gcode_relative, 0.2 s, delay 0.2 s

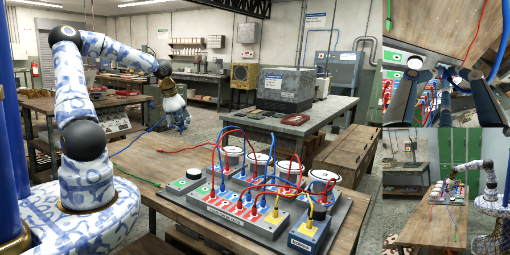R 518 73 1067, 36 -7 -93, 93 -3 36, 10, tips 0 -15 143, 11 5 144, -11 5 144. Base. Camera -281 -651 1363, 74 62 -26, 65 -76 3

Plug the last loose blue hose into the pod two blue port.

G91 G1 X22.4 Y-30.3 Z-27.9 A0.3 B-6.2 C-5.9 S0.0
M100 (thumb) 0.0 3.0 -1.5
M100 (index) 2.0 -2.0 1.5
M100 (middle) -1.9 -2.0 1.0
